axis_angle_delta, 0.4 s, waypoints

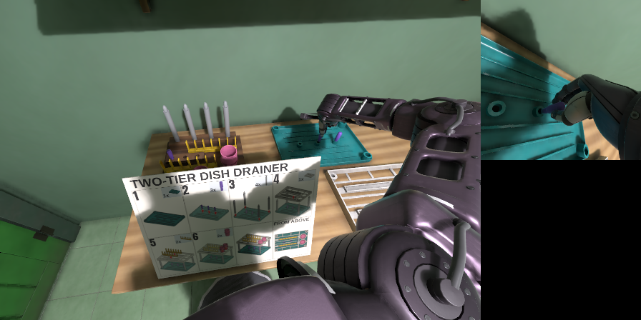R 454 -565 77, -14 -14 -98, 64 -77 1, 8, tips 12 26 104, 21 47 105, 5 46 105, -8 36 47, -18 35 42. Base. Camera 119 -36 565, 56 -27 -78, -43 -90 0

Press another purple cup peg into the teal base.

position: -0.1 0.0 -0.7; rotation: 0.00 -1.00 0.08 2.8; gripper: 0.0; thumb: 0.4 1.3 -0.4; index: -0.3 -1.0 -0.4; middle: 0.0 -0.2 -0.1; ring: 0.0 0.0 0.0; little: 0.0 0.0 0.0
base: 0.0 0.0 0.0
